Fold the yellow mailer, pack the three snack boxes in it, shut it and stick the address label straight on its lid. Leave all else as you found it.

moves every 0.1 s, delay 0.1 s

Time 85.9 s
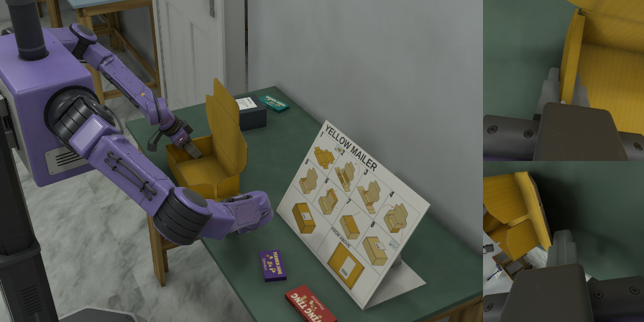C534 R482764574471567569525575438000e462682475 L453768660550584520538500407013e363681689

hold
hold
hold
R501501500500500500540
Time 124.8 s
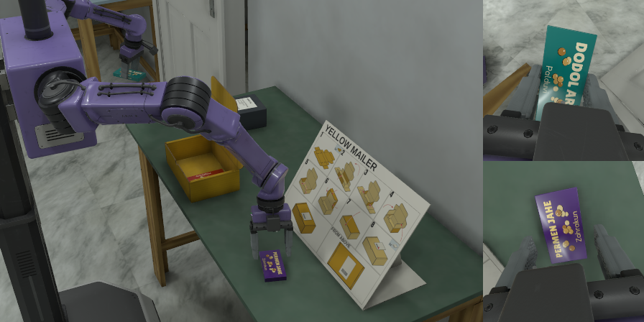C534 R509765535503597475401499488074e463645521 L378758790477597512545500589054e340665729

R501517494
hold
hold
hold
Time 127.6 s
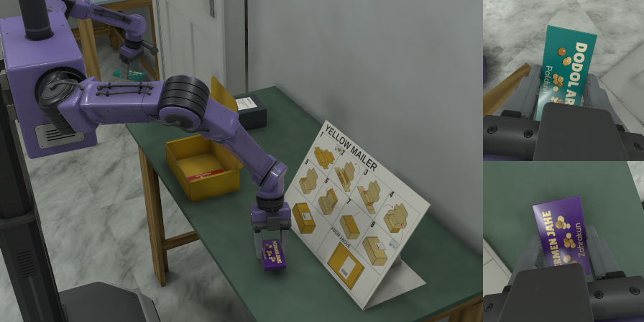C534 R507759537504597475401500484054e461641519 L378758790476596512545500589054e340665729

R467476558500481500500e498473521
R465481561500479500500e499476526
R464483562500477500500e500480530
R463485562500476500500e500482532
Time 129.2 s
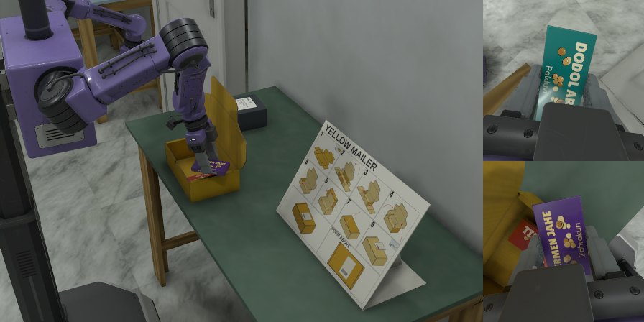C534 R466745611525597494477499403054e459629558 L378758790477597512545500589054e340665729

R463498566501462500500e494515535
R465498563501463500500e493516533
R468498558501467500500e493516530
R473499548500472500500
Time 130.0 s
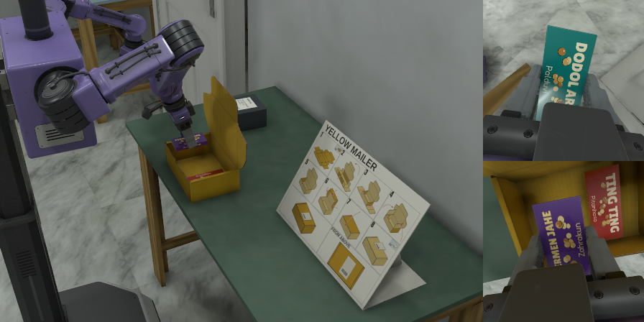C534 R449744643524597509538499408054e455636576 L378758790477597512545500589054e340665729

R500500501
R500500500
hold
R501501501
R510506505
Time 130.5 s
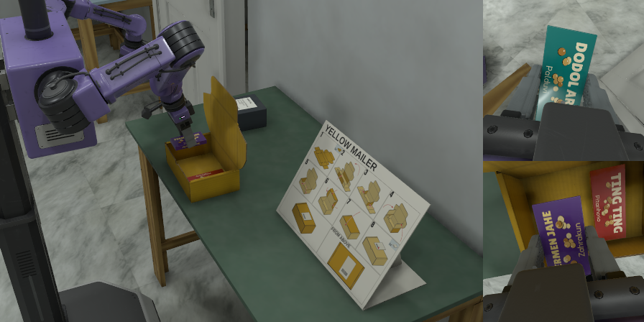C534 R449744643523597510540500408054e455637576 L378758790477597512545500589054e340665729

R518514509
R520525509500501500500e504525506
R516534507e503530509
R509540504e501531511
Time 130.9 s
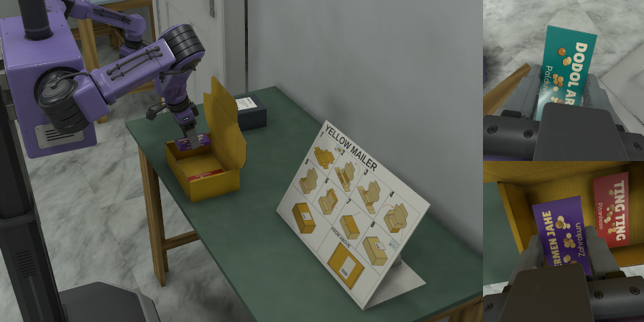C534 R452747645523597510540500408054e456640577 L377758790477597512545500589054e340665729

R504542502e499531512
R500541500e498530511
R500538499e498529509
R500532499
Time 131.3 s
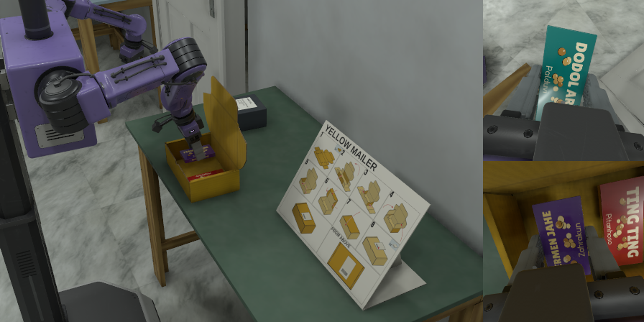C534 R455760647523597510539500408054e456650581 L378758790477597512545500589054e340665729

R500526500
R500517500
hold
hold
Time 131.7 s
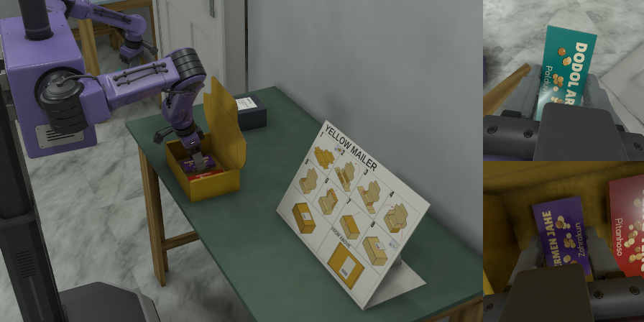C534 R455769646523597510539500408054e455656583 L378758790477597512545500589054e340665729

hold
hold
R499500499500500500520 L510498480500504500500
R499497499 L519496461500508500500
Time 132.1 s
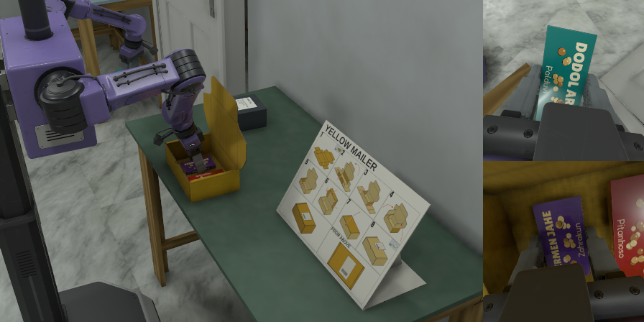C534 R455769647523597510539500408054e455657583 L378758790477597512545500589054e340665729

R500477500 L528494443500514500500
R501454499e504467489 L531492436500518500500
R502434497e505453482 L533491433500523500500
R504429491e506450474 L533492433500526500500
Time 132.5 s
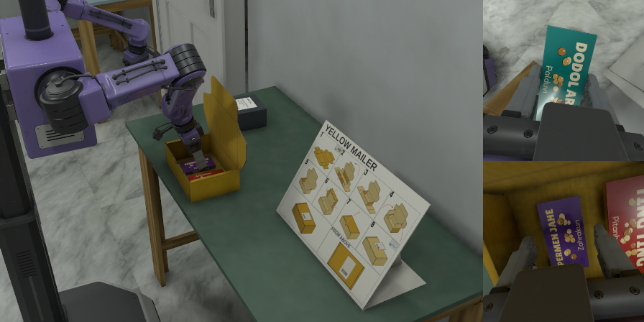C534 R455762646523597510539500408074e456653582 L385756774478596515557500582054e334663728

R512440475e509454463 L534492433500529500500
R522456457e513462450 L534492433500531500500
R530469442e515470440 L534492433499533500500
R534477434e513475434 L535491433499534500500
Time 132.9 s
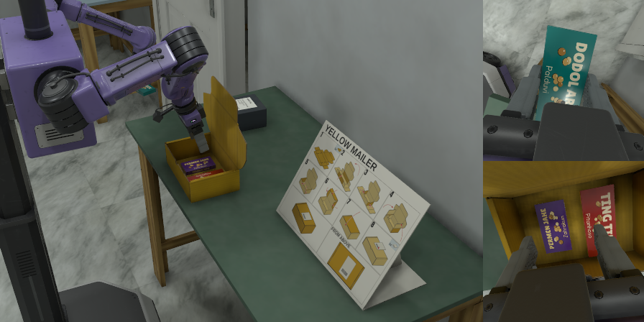C534 R460744637524597510540500408074e459637568 L396754752485596522581500558054e331662728

R535479431e510480429 L535492433499535500500
R535480431e505482427 L535492433500536500500
R534478431e500484424 L534492433500537500500
R531476433e494486425 L534492432500538500500
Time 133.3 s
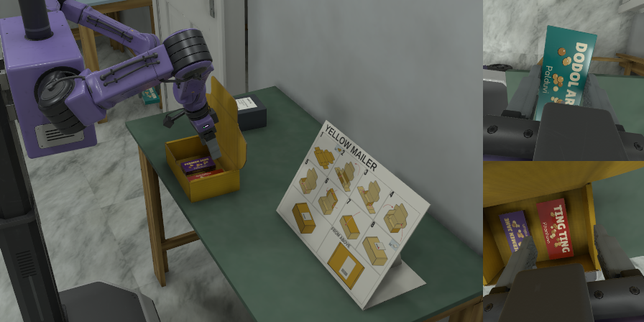C534 R469738619523597511539501408074e462632552 L406752734492596525596500529054e334663728

R522471444e488485434 L534492432499539500500
R510468461e486484451 L535492432499539500500
R492471493e489483486 L535492432499539500500
R478478522e494484518 L535493432499539500500
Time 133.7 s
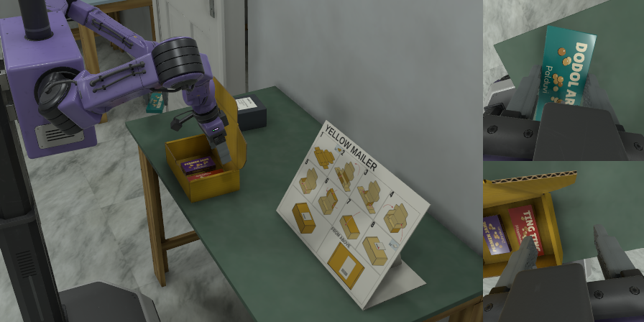C534 R475729603523597511539501408074e459627531 L416750713502596526599500489054e342663729

R478485528 L534493433500538500500
R486488519 L534494433500538500500e550507495
R495492507 L534493432500537500500e552507492
L534493429499536500500e553507489
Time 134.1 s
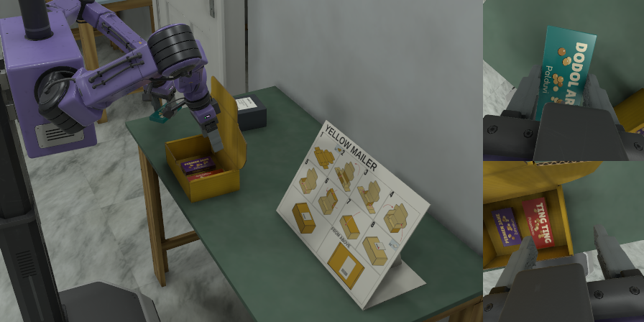C534 R470724610524597510539500408074e457623535 L427748693512596523587501451054e356664729

R500498498 L535492429499534500500e555507485
L534493430499533500500
L534494431499530499500
L533495432499527499500
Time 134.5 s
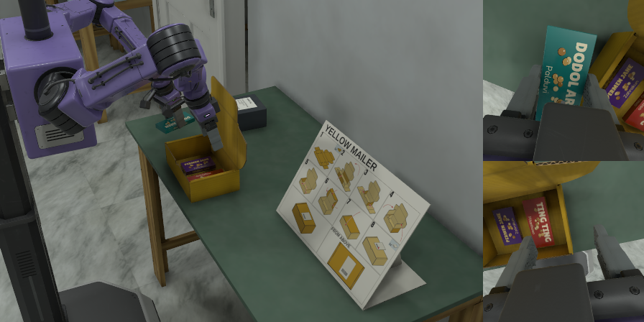C534 R470723609523597510539500408074e457622535 L437746672519597517564501423054e373667725

L531495434500523499500e554504469
L528495439500518500500e548506468
L523496449500512500500
L518497461499508500500
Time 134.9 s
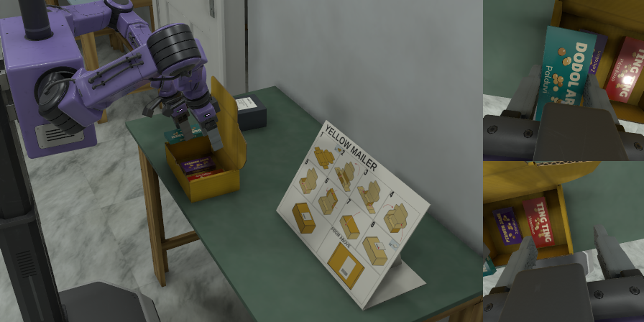C534 R470723609523597510539500408074e457622535 L446744652523597512544501410054e390668716

L511499475
hold
hold
L500499498500500499500
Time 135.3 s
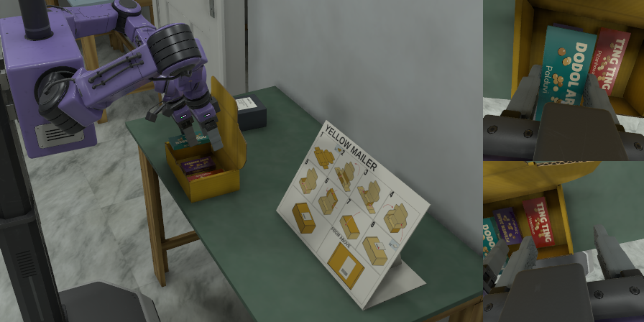C534 R470723609523597510539500408074e457622535 L450744644523597510539500408054e398668710

hold
R500500500
hold
L502501501
L513506506
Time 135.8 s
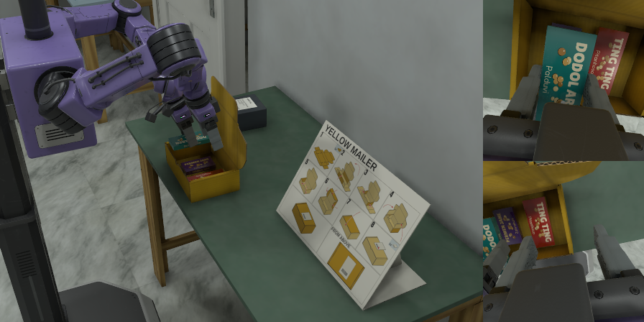C534 R470723609523597510539500408074e457622535 L450744644524597510539500408054e398668710

L524514511500501500500e502510496
L526526511e503517493
L520537509e502523492
L511544505e502524491
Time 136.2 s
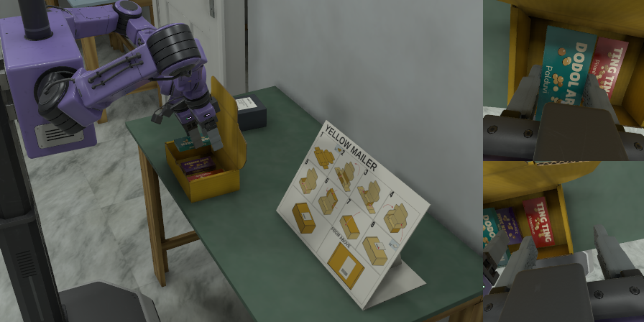C534 R470723609523597510539500408074e457622535 L456748647524597510539500408054e399672708

L504546502e501524491
L501541501e501521491
L500534500e500518493
L500522500
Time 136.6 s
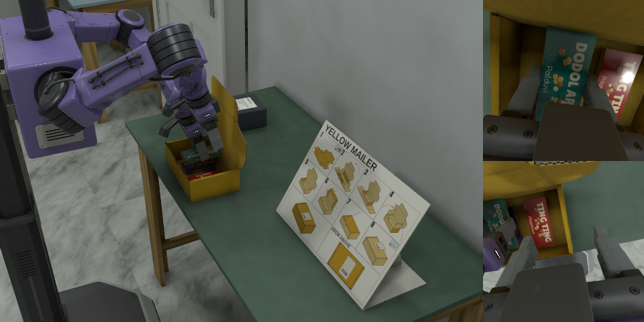C534 R470723609523597510539500408074e457622535 L458760647524597510539500408054e399678706

hold
hold
hold
hold
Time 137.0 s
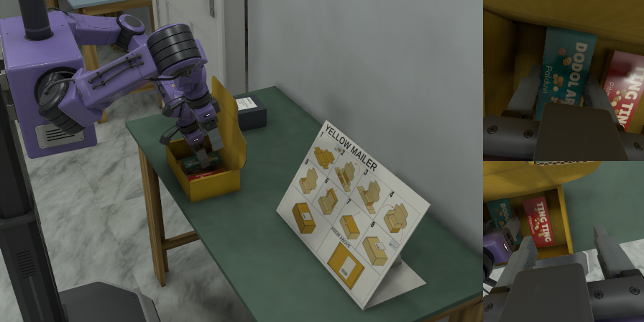C534 R470723609523597510539500408074e457622535 L458766647524597510539500408054e399681705

R506502489503507508479 L500501500500500500519
R512504478506514517500 L500497500
R518506468508521525500 L500478500
R520506463510523528500e500533443 L500455499e500478509
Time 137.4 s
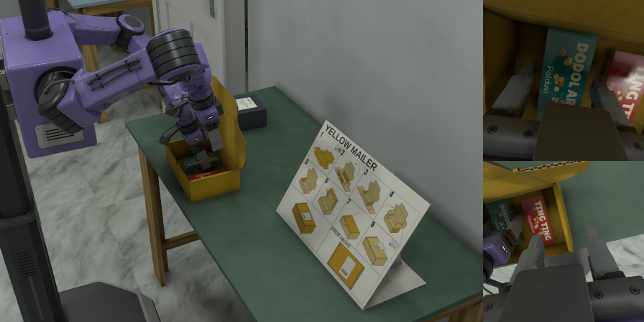C534 R471724606516598511532506405053e457624531 L458766648524597510539500408073e399681705

R521504463510524529500e497535447 L501435498500501500500e499467512
R521503465510524529500e495535452 L500427498500503501500e499463512
R522501468510524529500e495532462 L501427493501513503500e502463509
R524500472510524529500e496529471 L503430488501523505500e505466504
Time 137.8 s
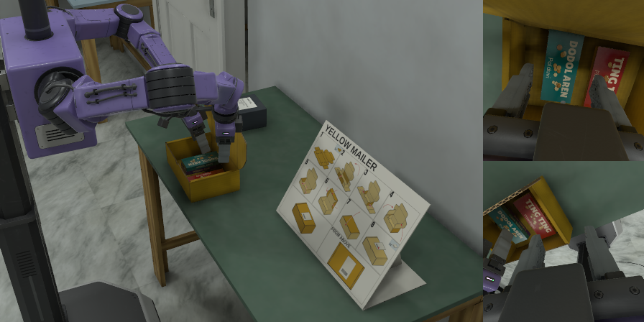C534 R478725595490597521503522402053e457634515 L458748647524597510537500407073e399673708

R526498478510524529500e499526482 L504432482502533506500e506469499
R527497484510524529500e502524491 L504432480502538507500e507470496
R528497493510524530500e507521503 L503431480502540508500e507471494
R529496502510524530500e511522511 L501431482502540508500e506471492
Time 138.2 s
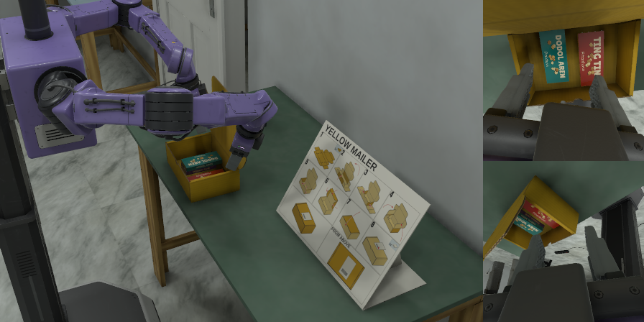C534 R485725588469588536471528408053e456642507 L459727642521598504506503400073e400663709

R529496511510524529500e514523518 L502432485502540508500e506472493
R530496518510525529500e515525523 L503434489501540508500e508473490
R531497522510525529500e515527526 L507439493501541508500e508478489
R531498526510525529500e515530528 L511446499501541508500e509482487
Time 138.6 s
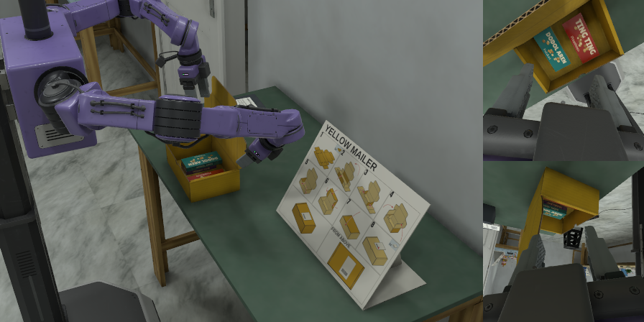C534 R494724591455571554442523422053e459649512 L460707638513599499465504407073e402654706

R532498529510525529500 L518457505502541507500e511489485
R532499530510524529500 L524468511502540507500e513495483
R530500529509523527500 L532481517502539507500e515504481
R527500526508520524500 L537492522501537507500e518510478
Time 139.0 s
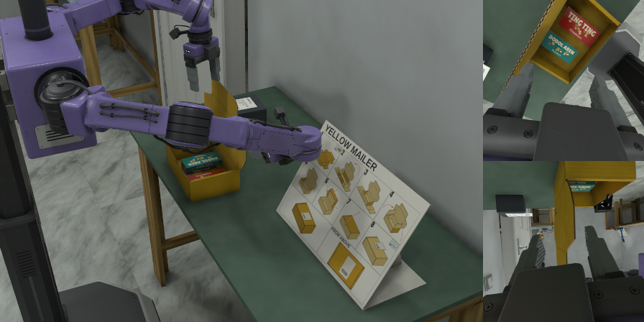C534 R504723599453550572419508442053e464658520 L465693639504600497429501430073e405650702

R518500518506514516500 L536502522501532506500
R510500511 L531507520501526504500
L521507513501517502500
hold
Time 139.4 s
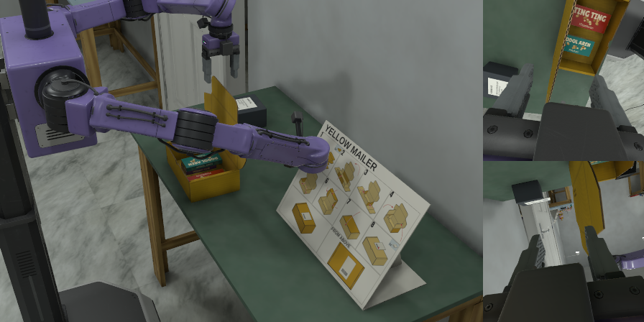C534 R510723605457537582411496454053e465666528 L477693646496600498409496459073e411653695

R500500500 L504502503
hold
hold
hold
R492504510 L496514500500499499480
